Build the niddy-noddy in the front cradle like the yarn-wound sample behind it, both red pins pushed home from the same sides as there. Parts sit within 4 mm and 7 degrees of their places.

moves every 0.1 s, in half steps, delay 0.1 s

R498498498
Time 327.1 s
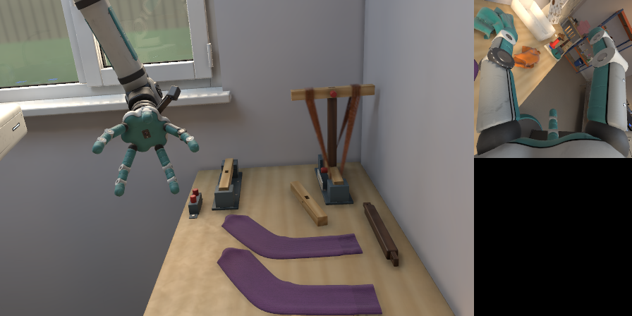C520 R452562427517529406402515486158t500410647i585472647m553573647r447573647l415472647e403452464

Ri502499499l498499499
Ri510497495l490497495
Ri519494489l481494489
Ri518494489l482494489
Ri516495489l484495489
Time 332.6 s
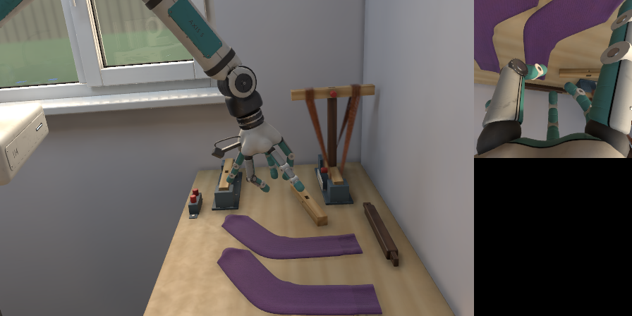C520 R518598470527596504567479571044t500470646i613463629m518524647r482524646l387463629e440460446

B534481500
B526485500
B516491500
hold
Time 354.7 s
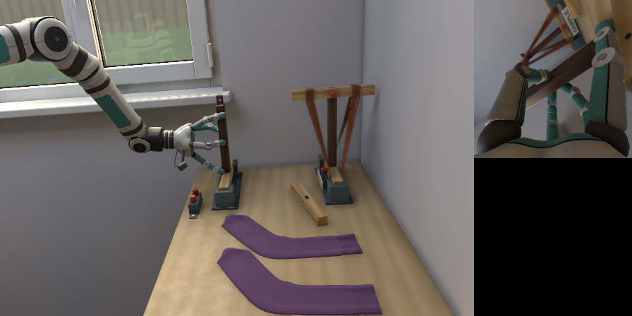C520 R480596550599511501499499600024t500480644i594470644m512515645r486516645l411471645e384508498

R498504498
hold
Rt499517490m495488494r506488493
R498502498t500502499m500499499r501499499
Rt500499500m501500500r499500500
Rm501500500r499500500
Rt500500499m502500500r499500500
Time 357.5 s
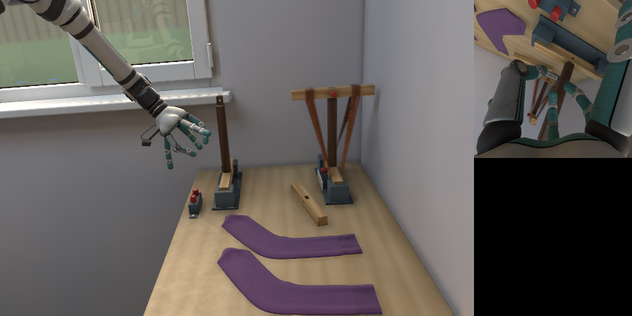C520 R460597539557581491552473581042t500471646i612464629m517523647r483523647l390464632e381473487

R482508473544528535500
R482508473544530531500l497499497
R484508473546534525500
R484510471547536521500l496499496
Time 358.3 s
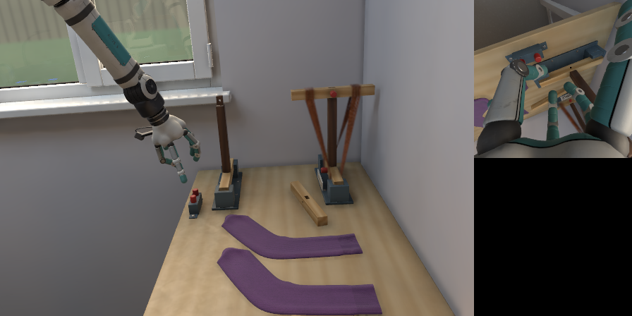C520 R453602528535589529590460516042t500471646i612464629m517523647r483523647l389464631e388462472

R480512470535538509500
R482508477527530508500
R487504483518520505500
R491502489510512503500
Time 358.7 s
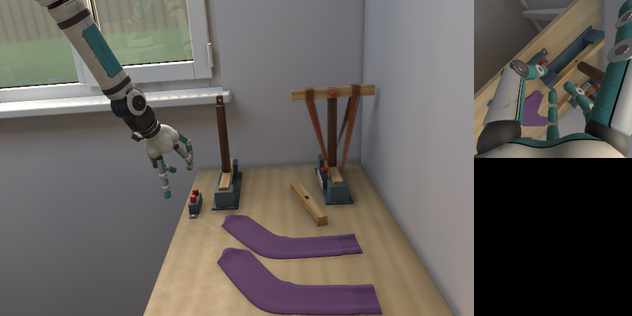C520 R450604524538584539593464487042t500471646i612464629m517523647r483523647l389464631e389461469

hold
R498498498502500500500
hold
hold
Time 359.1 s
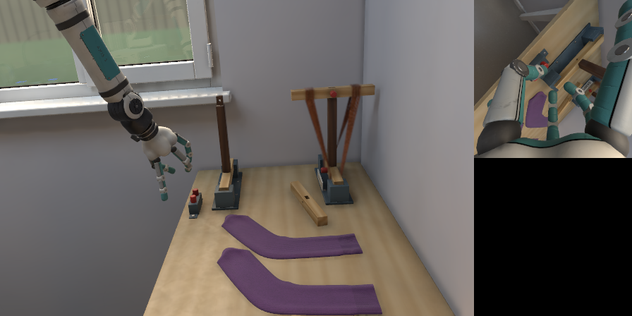C520 R449604524538584540592465484042t500471646i612464629m517523647r483523647l389464631e389461469

hold
R500502500494496500500t500503500m498497500r502497500l498499498
R504508500488490499500t500503499m498498499r502498499
R510518505480484501500t500512495i499500502m493491496r507491496l501500500
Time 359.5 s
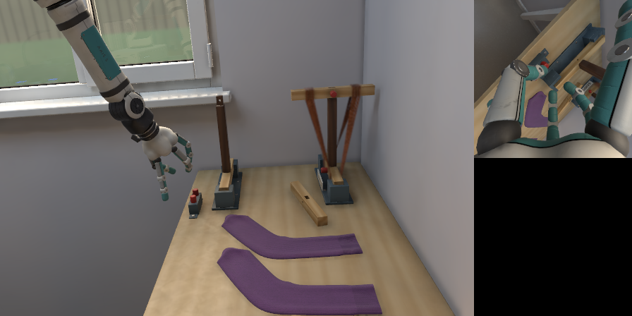C520 R450606524537585537593464489038t500473646i612464629m516522647r484522647l389464631e390462470

R514524507472478500500t500502500i501500500m499498500r502498500l498499498
R514524505472476500500t500504498i499500502m497496498r503496498l499499499
R512520505476478502500t500510495i495502505m494492495r506492495l501500500
R510518505478480502500t500498501i499500500m500501501r500501501l498499498
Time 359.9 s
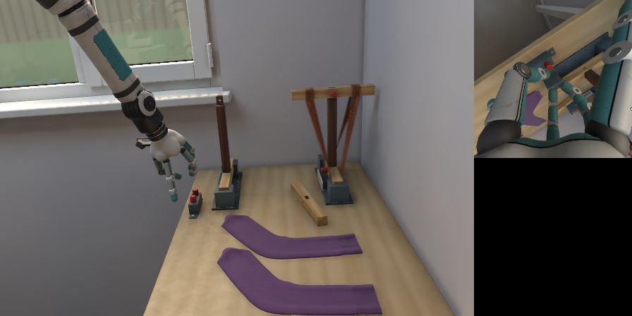C520 R453611525532592525593465511022t500481643i611464631m511516644r489516644l390464631e391468473

R512520505478478504500t500501500i499500501m499498500r501498500l500501500
R514528505473472506500t500492505i503499497m505506504r496506504l497499497
R516534507473470510500t500495503r497504502
R512536507479476511500i503499497m503504502
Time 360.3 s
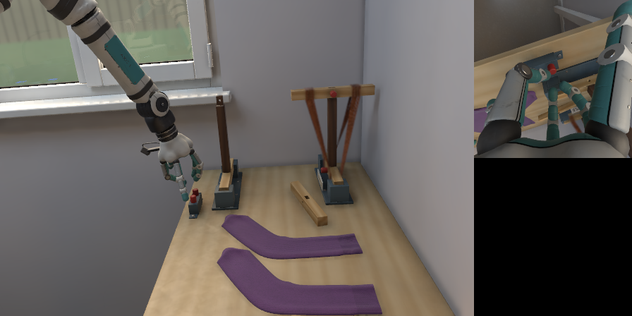C520 R455618527523597513590474535029t500477646i611464631m513518646r487518646l388464630e394476477

R508532505489484507500
R502526500496492504500i502499498
R500520498i503499497
R500514498i502499498
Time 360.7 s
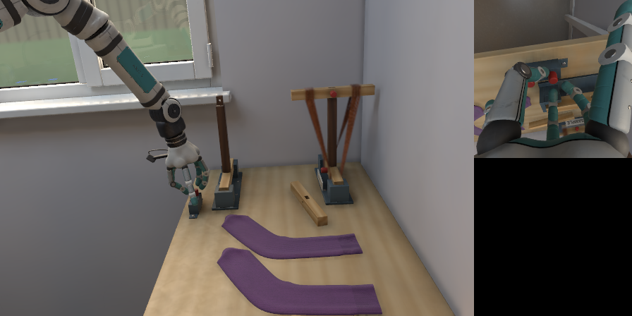C520 R457624527518598509588480543032t500476647i612464630m514519646r486519646l387463629e397483479

R500508498
hold
R500498498
hold
R498498498
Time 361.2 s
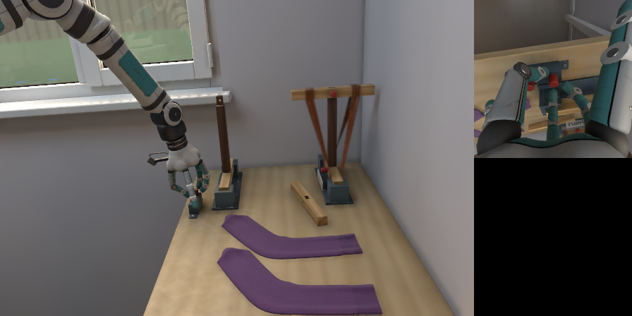C520 R457626527518598509588480543032t500476647i613463629m514519647r486519646l387463629e397484479

Rt500503500m499498500r501499500
Rt500506500m496496500r503496500
Rt500509500m495493500r505493500
Rt500511500m493491500r506491500
Rt500505497m497496498r502497498l500500501
Rt500515491i498501502m492489492r508489493l504501504
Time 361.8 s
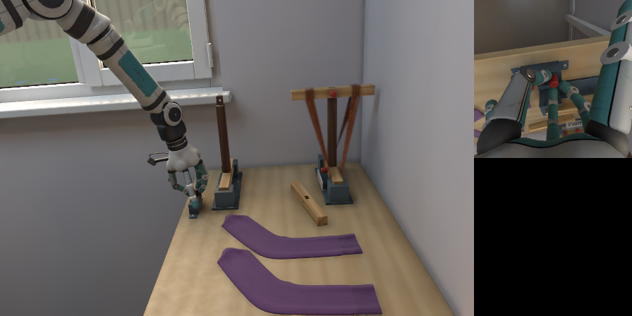C520 R457626527518598509588480543016t500485647i613463629m509513647r490513647l387463629e397484479

Rt500525482i495502505m487481484r513482485l506502505
Rt500529479i492503507m484479482r516479483l508503507
Ri493502506r515479483l507502505
Rt500527479i494502505m485479482l504501503
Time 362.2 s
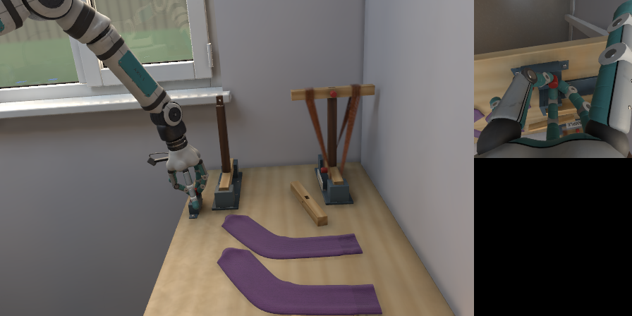C520 R457626527518598509588480543012t500488645i607465635m508512645r491512645l396466637e397484479

Ri494502504r515479482l502501501
hold
hold
R500492498i495502503l497499498
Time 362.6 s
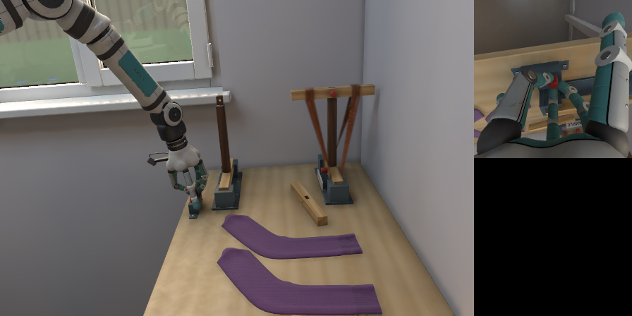C520 R457626527518598509588480543012t500488645i600468640m508512645r491512645l403469642e397484479

R500484498t500526480i494502504l497499498
R500472498
R500462500i496501502
R498454498
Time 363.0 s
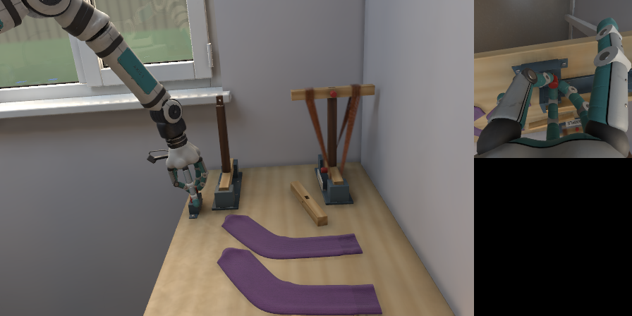C520 R457623527518598509588480543012t500488645i595469643m508512645r491512645l403469642e397482479

R496450498498498498500
R492456495492492497500i498501501
R486466495484486499500
R478478492474476496500
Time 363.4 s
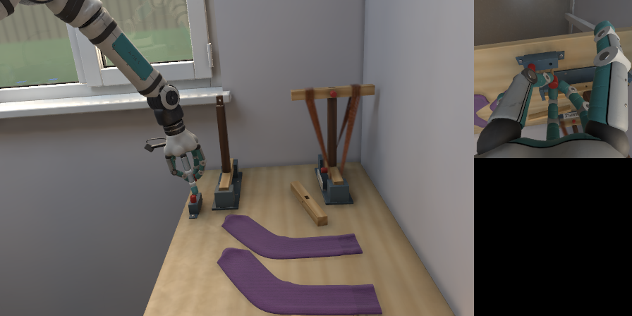C520 R456614527519598507586480546012t500488645i592470644m508512645r492512645l403469642e394476477

R473488492464466493500i498501501
R470496496457460491500
R474500502455458491500
R479504513453456489500
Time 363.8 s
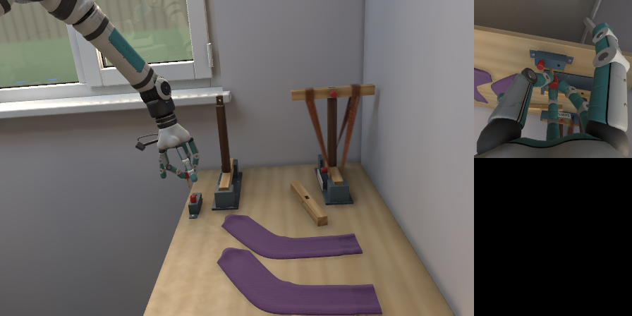C520 R451611526525596485569493572012t500488645i590471645m508512645r492512645l403469642e388477485

R484506521453454489500
R490510525453456489500
R496510528453456489500
R500512530453456491500
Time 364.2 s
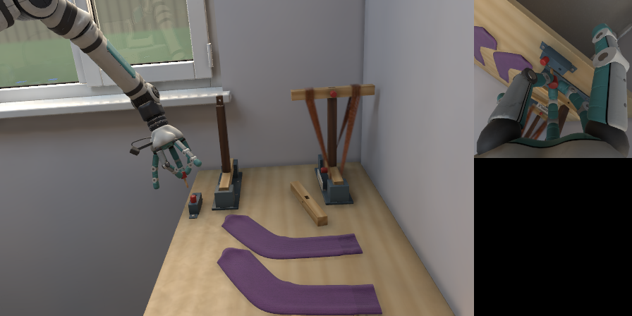C520 R449613530541584464542518589012t500488645i590471645m508512645r492512645l403469642e382489495

R502512528453456491500
R504514526453456489500
R506516527453454489500
R506516525453454489500
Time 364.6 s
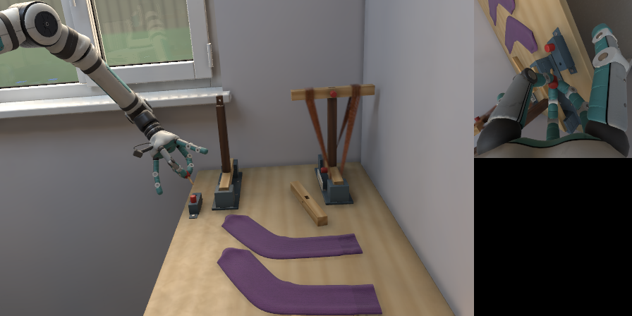C520 R451615537560565453515548586012t500488645i590471645m508512645r492512645l403469642e377505502

R508516523453456489500
R511516521455456489500
R511516521455456489500
R511518521453454489500
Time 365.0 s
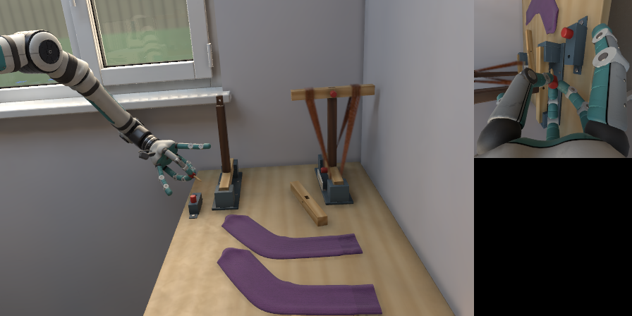C520 R454618542579544458493576565012t500488645i590471645m508512645r492512645l403469642e373519505

R511518519453454491500
R513518517453456491500
R515518515455456489500
R513518513459460491500
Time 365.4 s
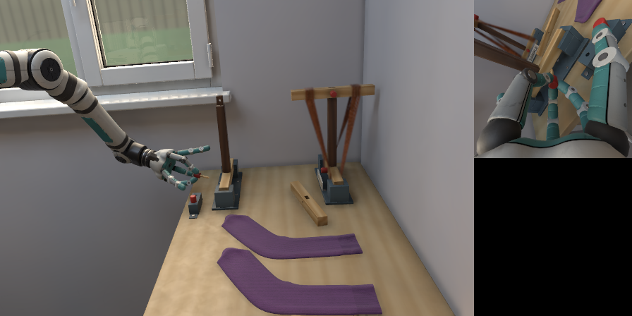C520 R457622548593525474483594530012t500488645i590471645m508512645r492512645l403468642e371528504

R509514511464466493500
R506510506476474494500
R502506502486484495500
R500500502492492497500
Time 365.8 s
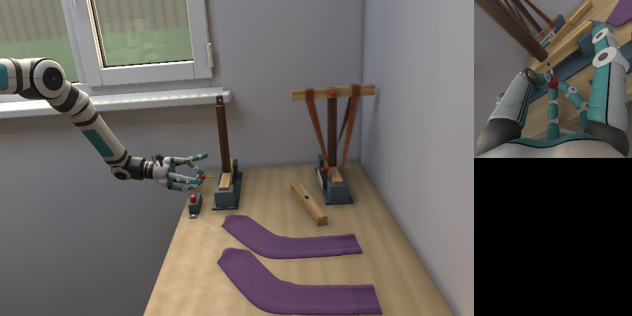C520 R459625551598516492484599504012t500488645i590471645m508512645r492512645l403468642e373531503

hold
hold
hold
R500498496
R506496496
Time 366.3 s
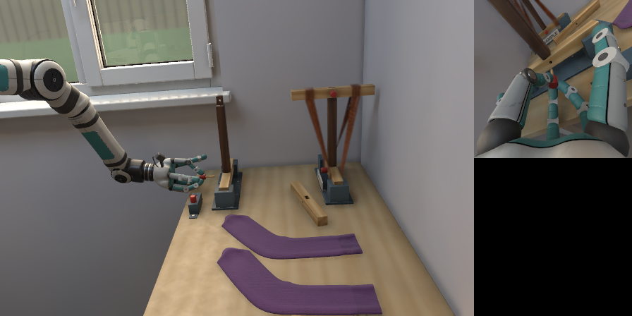C520 R459626551599515493485599501012t500488645i590471645m508512645r492512645l403468642e373531503

R508496497
R510496497
R508498495
R508498495
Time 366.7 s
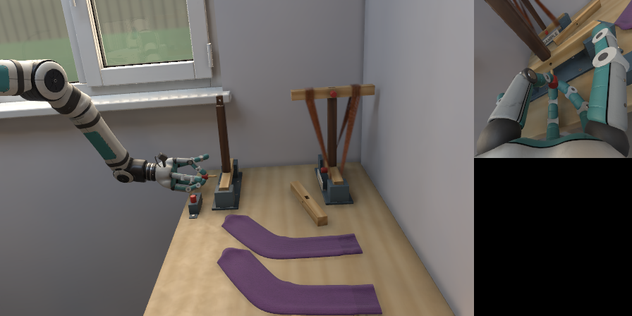C520 R462625551599515493485599501012t500488645i590471645m508512645r492512645l403468642e374532503

R508498495
R510496497500498502500
R510496497
R508496497
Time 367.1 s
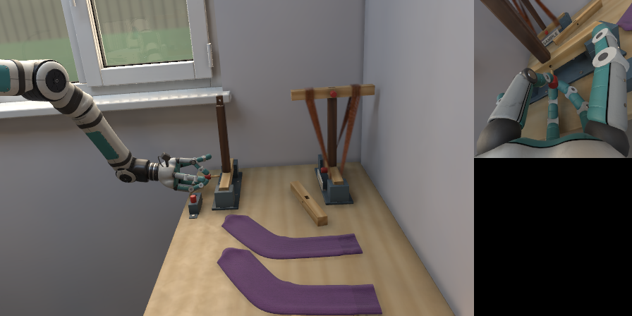C520 R464625550598516494484599500012t500488645i590471645m508512645r492512645l403468642e375531502

R508498497
R508498497t500526481i499500500m484479482r516479482
R510496497
R510496497
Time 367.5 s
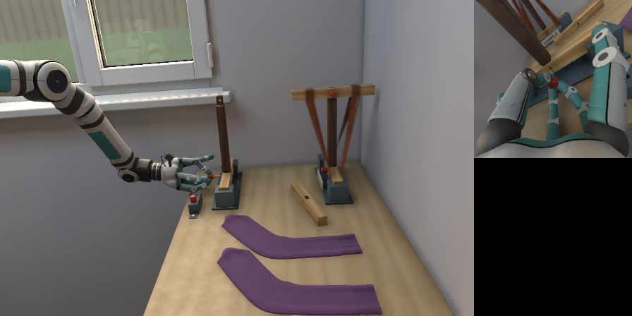C520 R466625550598516494484599500012t500488645i589471645m508512645r492512645l403468642e376532501

R510496497
R510498497
R514498495
R516498495
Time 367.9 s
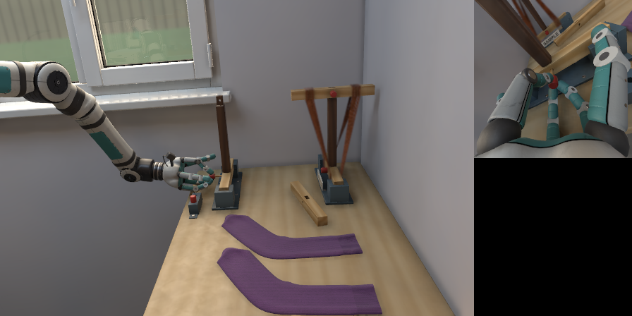C520 R468625550599516494484599500012t500488645i589471645m508512645r492512645l403468642e377533501

R518496495
R518496495
R518498495
R518498495
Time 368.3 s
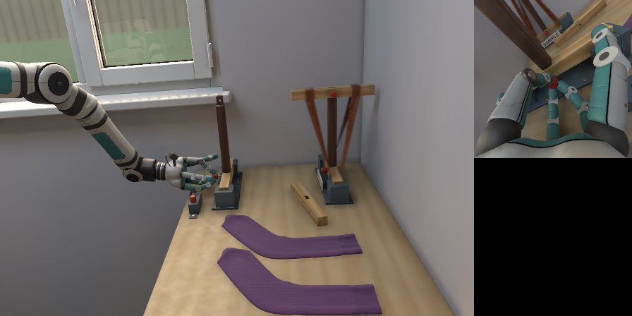C520 R470625550599516494484599500012t500488645i589471645m508512645r492512645l403468642e378534500

R518496495
R518496495
R518498495
R518498495
